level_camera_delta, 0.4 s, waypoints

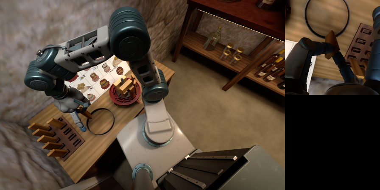R -304 545 209, -1 100 -4, -93 -2 -37, 5, tips 0 -12 155, 102 0 154, 0 12 156, -107 0 151. Base. Camera 738, 0 88 47, 100 0 0

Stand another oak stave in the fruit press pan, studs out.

R608492543501417497495t500522486i496500502m500465474r509500505
